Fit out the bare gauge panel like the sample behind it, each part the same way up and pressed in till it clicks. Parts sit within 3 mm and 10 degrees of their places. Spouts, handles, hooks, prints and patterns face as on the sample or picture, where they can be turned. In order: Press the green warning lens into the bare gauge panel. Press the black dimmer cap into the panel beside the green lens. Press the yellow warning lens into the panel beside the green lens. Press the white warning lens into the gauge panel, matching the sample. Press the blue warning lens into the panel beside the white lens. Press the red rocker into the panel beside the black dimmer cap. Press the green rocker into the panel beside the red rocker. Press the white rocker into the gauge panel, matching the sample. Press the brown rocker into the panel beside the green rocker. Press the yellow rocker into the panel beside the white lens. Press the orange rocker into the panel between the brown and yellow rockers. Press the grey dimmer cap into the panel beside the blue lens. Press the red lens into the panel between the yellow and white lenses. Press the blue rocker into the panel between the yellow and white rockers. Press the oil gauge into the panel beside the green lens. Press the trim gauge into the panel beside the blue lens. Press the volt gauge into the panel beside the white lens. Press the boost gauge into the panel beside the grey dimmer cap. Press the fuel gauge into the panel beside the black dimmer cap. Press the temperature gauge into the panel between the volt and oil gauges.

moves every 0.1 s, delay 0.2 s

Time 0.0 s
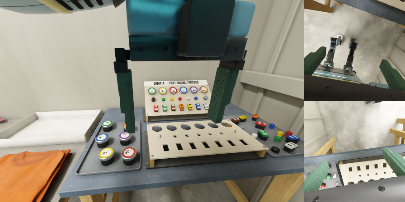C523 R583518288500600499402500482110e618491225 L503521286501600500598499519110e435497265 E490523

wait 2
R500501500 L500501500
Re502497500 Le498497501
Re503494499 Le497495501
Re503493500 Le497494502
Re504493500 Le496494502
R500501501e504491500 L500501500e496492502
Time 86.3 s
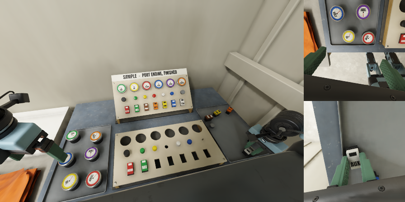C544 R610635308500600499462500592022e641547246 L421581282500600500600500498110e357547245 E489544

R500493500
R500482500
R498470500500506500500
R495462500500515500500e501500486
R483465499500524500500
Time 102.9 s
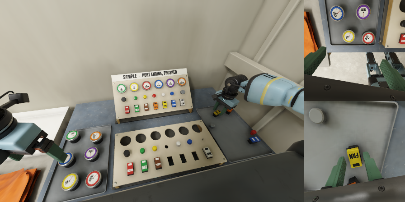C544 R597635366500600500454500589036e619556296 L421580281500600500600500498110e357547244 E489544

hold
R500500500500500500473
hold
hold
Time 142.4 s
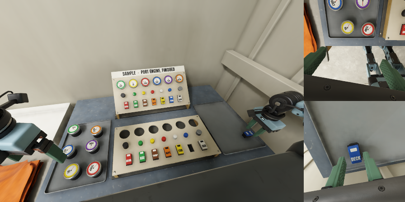C544 R623630330500600500483500599035e639549260 L421580281500600500600500498110e357547244 E489544

R500505500
R499509500
R499511501
R500509501500500500473
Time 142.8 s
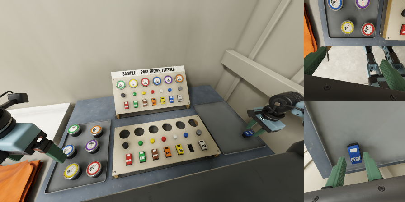C544 R623631330500600500483500599035e639549260 L421580281500600500600500498110e357547244 E489544

R500505500
R500502500
hold
R500499500500501500500
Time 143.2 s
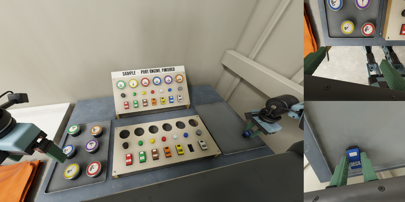C544 R623635330500600500483500599022e639550261 L421580281500600500600500498110e357547244 E489544

R500490500500505500500
R499478500501510500500
R493466498500516500500
R485459496500519500500
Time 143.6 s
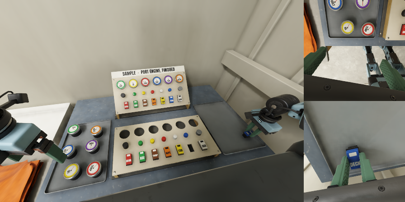C544 R623633330500600500486500599022e639549261 L421580281500600500600500498110e357547244 E489544

R472465493500521500500
R460476490500521501500
R453488488500521501500
R450496487500521501500
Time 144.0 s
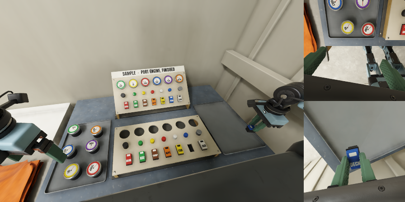C544 R616618328500600501514499599022e640547257 L421580281500600500600500498110e357547244 E489544

R449500487499521501500
R449500487499521500500
R449500487500522500500
R449500488500522501500
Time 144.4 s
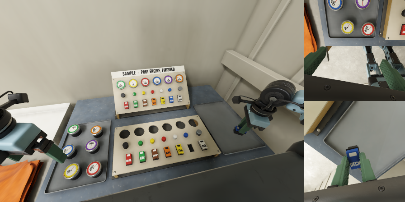C544 R595615323500600500544500590022e639548261 L421580281500600500600500498110e357547244 E489544

R449500490500521501500e487504533
R449500493500521501500
R449500497500522501500
R449501496499522500500
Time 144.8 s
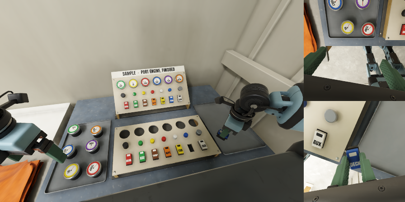C544 R572615317500600500570500572022e634550273 L421580281500600500600500498110e357547245 E489544

R452502489500521500500
R457504482500521501500e476507531
R468508481500519501500e479506523
R479511486500516500500
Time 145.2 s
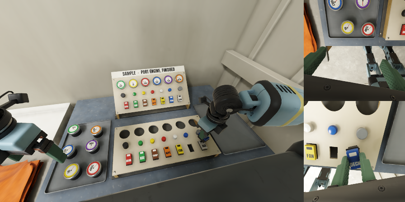C544 R550615314500600500589500546022e623554291 L421580281500600500600500498110e357547244 E489544

R490510493500512500500
R497508498500508501500
R500505500
R501502500500501500500
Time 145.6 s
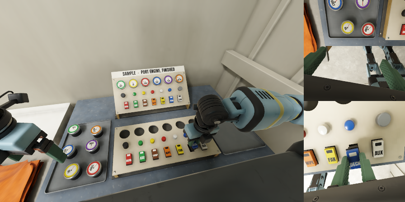C544 R540619308500600500597500523022e616557299 L421580281500600500600500498110e357547244 E489544

hold
hold
R500502500500501500500
R500504500500502500500
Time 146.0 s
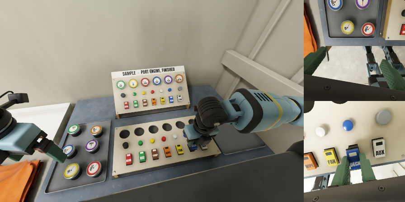C544 R540621308500600501598500520022e616558298 L421580281500600500600500498110e357547244 E489544

R500505500
R500507500
R501511500
R501515500
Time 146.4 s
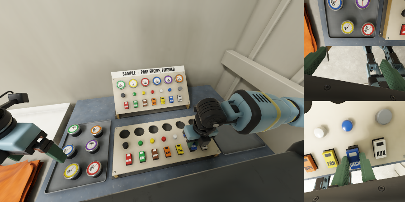C544 R540622308500600500598500518022e616558298 L421580281500600500600500498110e357547244 E489544

R500517500
R500515500
R500512500
hold
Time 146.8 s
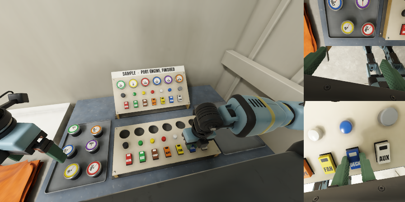C544 R540627309500600500598500518022e616561298 L421580281500600500600500498110e357547245 E489544

hold
hold
R500505500
R500499500
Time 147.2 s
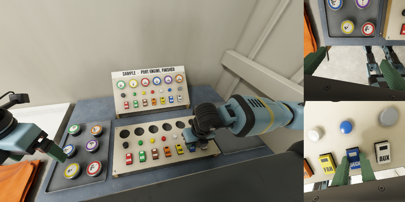C544 R540627309500600501598500518022e616561299 L421581281500600500600500498110e357548245 E489544

R499498500
hold
hold
hold
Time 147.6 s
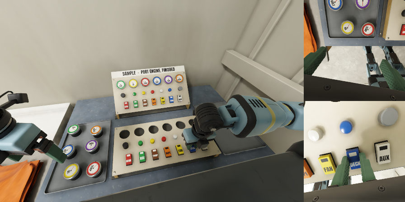C544 R540627308500600501598500518022e616561298 L421580281500600500600500498110e357547244 E489544

R500500500
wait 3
R500500500500500500511
hold
hold
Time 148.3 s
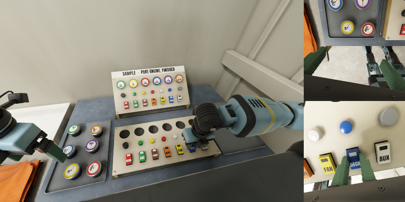C544 R540627309500600501598500518022e616561298 L421580281500600500600500498110e357547244 E489544

hold
R500500500
R500491500
R500479500499500500540
R500466501499500500540
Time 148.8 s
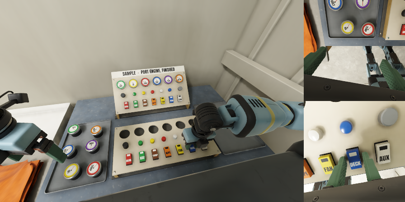C544 R540627308500600501598500518033e616561298 L421580281500600500600500498110e357547244 E489544

R500457503500500500540
R500451507500500500540
R501449511500500500540
R503452520500500500527e498477503
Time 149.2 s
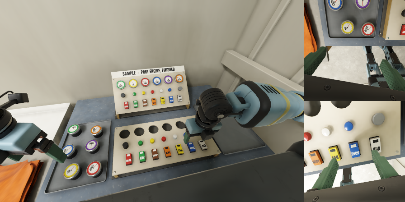C544 R540611310500600501598500518076e617556299 L421580281500600500600500498110e357547244 E489544

R504458529
R505471540
R507485549
R508495553
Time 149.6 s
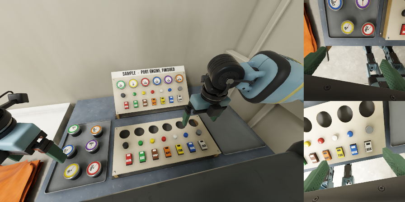C544 R542590320499600501598501518110e616546300 L421580281500600500600500498110e357547244 E489544

R508500554500500499500
R508501554
R508501554e482497514
R508501555
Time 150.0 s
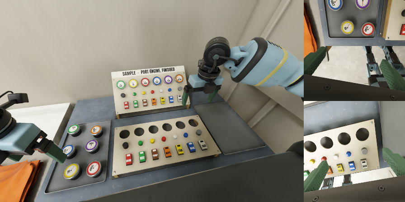C544 R545588343500600499598500518110e611546304 L421580281500600500600500498110e357547244 E489544

R508502555
R508502554
R508502552
R506501545
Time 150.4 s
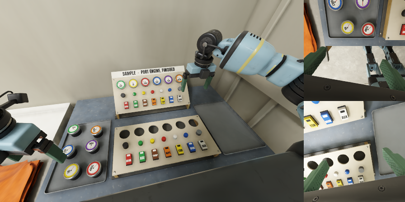C544 R548588366499600499598501518110e602545311 L421580281500600500600500498110e357547244 E489544

R505501536
R504501525
R503502515
R502501507
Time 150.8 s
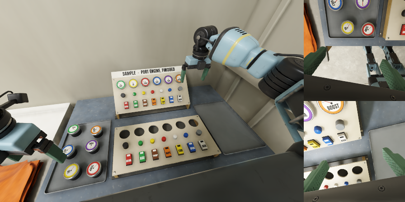C544 R551588384499600499598501518110e589544317 L421580281500600500600500498110e357547244 E489544

R500501503
hold
hold
hold
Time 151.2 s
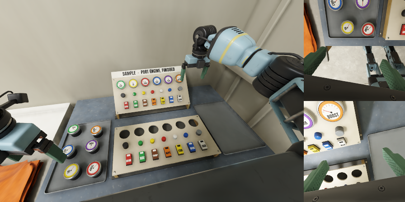C544 R551588387500600500598500518110e585543319 L421580281500600500600500498110e357547244 E489544

B500498500
B501493500
R501500500 B502486500
B503480500
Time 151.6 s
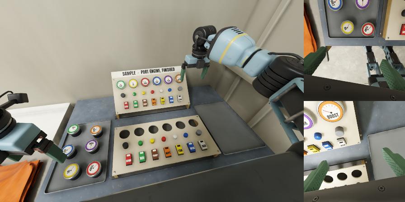C544 R551588387500600500598500518110e585543319 L421580281500600500600500498110e357547244 E489544

B504475500
B504471500
B504469500
B504467500
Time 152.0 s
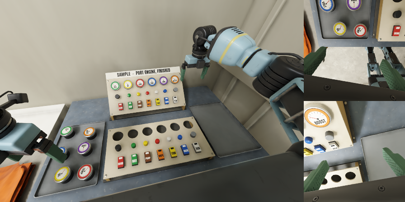C544 R551588387500600500598500518110e583543318 L421580281500600500600500498110e355547244 E489544

B505465501
B505465501
B505467500
B504469500
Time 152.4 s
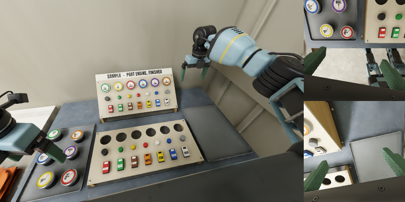C544 R551588387500600500598500518110e583543318 L421580281500600500600500498110e355547244 E489544

B504472500
B503477500
B503482500
B502487500
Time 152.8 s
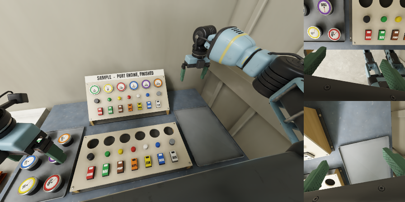C544 R551588387500600500598500518110e583543318 L421580281500600500600500498110e355547244 E489544

B501493500
hold
hold
hold
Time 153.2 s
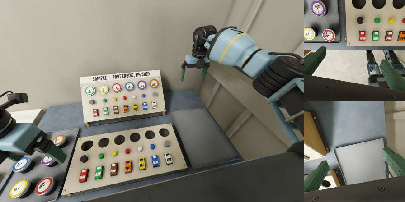C544 R551589387500600500598500518110e584543318 L421580281500600500600500498110e356547244 E489544

hold
hold
L491504498500503500460
L479509496500506500500
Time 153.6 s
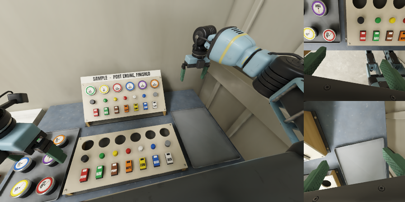C544 R551588387500600500598500518110e585543319 L421580281500600500600500498110e357547244 E489544

L467515494500508500500
L460519494500510500500
L456523493500511500500
L456525493500511500500
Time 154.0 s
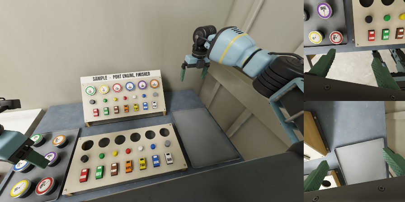C544 R551588387500600500598500518110e585543319 L410585279500600500599500488070e353549234 E489544

L457527493501512500500
L458529493501512500500
L460532494500511500500
L463536495500511500500
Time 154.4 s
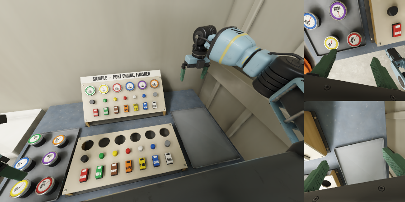C544 R551588387500600500598500518110e585543319 L391597276500600500596500471070e351548212 E489544

L469539495501512500500
L475541496501511500500
L484537497501510501500
L492530499500509501500
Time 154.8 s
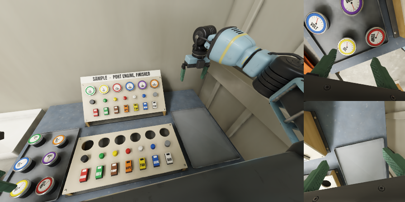C544 R551588387500600500598500518110e585543319 L375613273501600500589499455070e352546201 E489544

L498520500500506500500
L499512500500503500500
L500505500500502500500
hold
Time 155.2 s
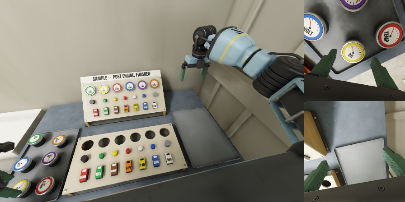C544 R551588387500600500598500518110e585543318 L372625273500600500584500445070e352548201 E489544

hold
L499504500
L497509499
L498512499
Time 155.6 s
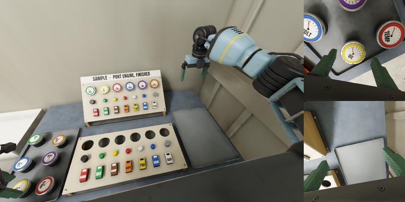C544 R551588387500600500598500518110e585543319 L372626273500600500583500444070e352548202 E489544

L499513500
L500511500
L500507500500499500472
L500503500
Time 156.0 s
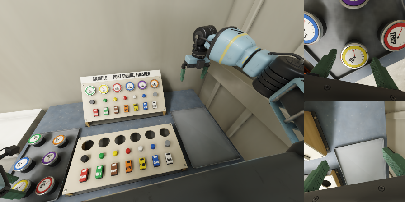C544 R551588387500600500598500518110e585543319 L371631272500600500583500444070e352549203 E489544

hold
hold
L500498500
L500489500
L501476501
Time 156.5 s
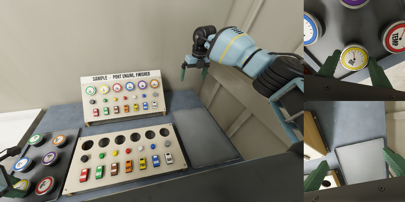C544 R551588387500600500598500518110e585543319 L371632273500600500583500445057e352550203 E489544

L503464503500496500500
L509457506500490500500
L523465515500485500500
L536480525500481500500
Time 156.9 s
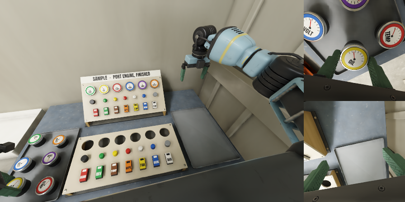C544 R551588387500600500598500518110e585543319 L372623273500600500585500447057e352547201 E489544

L543491530499480500500e498518548
L545497531499479500500e501517553
L546499531500479501500e506517556
L546500530500479500500e510517555
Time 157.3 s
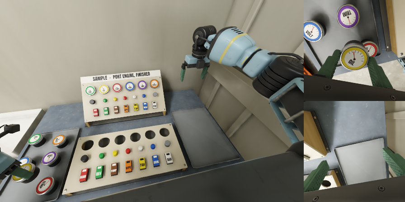C544 R551588387500600500598500518110e585543319 L386612282500600500596500471057e351552214 E489544

L545500531500479500500e514515554
L545501531500479500500
L545499531501479500500
L545500530500479500500
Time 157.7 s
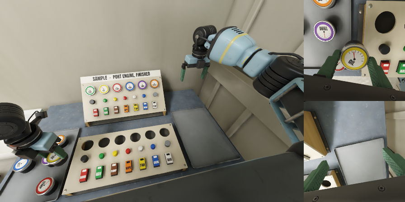C544 R551588387500600500598500518110e585543319 L406612296500600499600500503057e355559238 E489544

L544501530500479500500
L541503528501479500500
L533506522501481500500
L524508516500484500500e519505520
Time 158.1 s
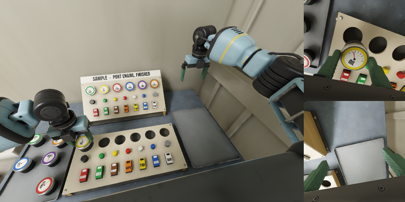C544 R551588387500600500598500518110e585543319 L426612310500600500594500534057e367565261 E489544

L512509508500489500500
L503507503501494500500
L499505500500497500500
hold
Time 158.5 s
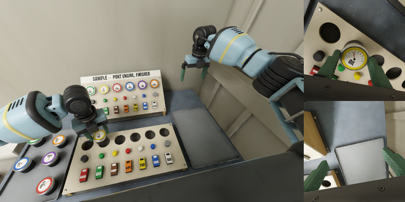C544 R551588387500600500598500518110e585543318 L437615317499600500583501555057e376567270 E489544

hold
hold
L503502498
L505504496
L504505497
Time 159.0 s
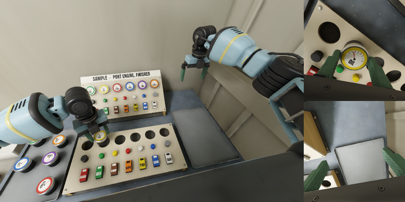C544 R551588387500600500598500518110e585543319 L437617318499600500582501558057e376568270 E489544

L501504499
L500505500
L500506500
L500511500
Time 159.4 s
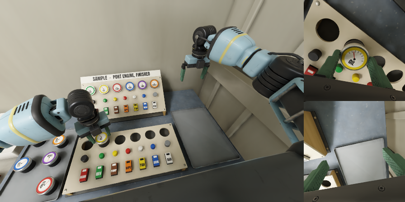C544 R551588387500600500598500518110e585543319 L438619316499600500582501558057e377569270 E489544

L500515500
L500517500
L501516500
L500517500
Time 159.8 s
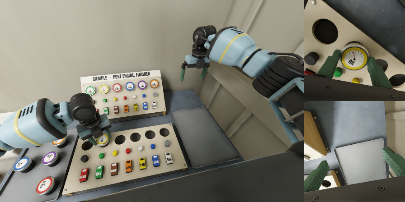C544 R551588387500600500598500518110e585543319 L438624317499600500582501558057e377572270 E489544

L501516500500500499500
L501518500
hold
hold
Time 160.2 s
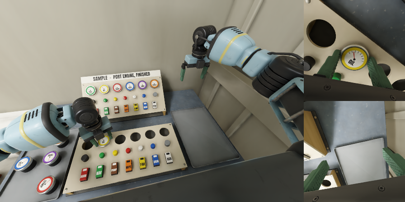C544 R551588388500600500598500518110e584543320 L438628318500600501582500558057e377574270 E489544

hold
L501507499
L500500499
L500498499
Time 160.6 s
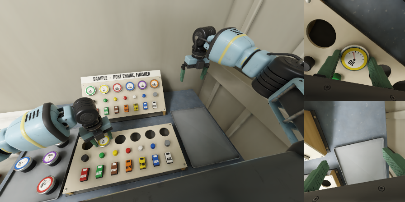C544 R551589387500600500598500518110e584544319 L438628317499600500581501558057e377574270 E489544

hold
hold
hold
L500500500500500500500
